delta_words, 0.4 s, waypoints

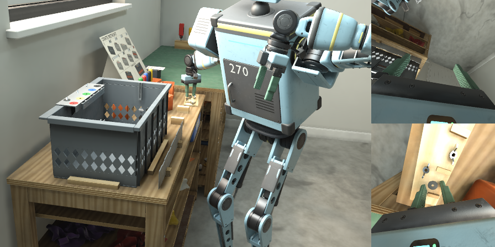R 65 678 2261, 1 100 1, -88 1 -48, 34. L 251 320 1148, -20 98 -2, 9 0 -100, 110. Base. Camera 703, 2 36 93, 100 -5 0

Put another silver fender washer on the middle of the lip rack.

R right 1 down 5 L right 0 B500500500
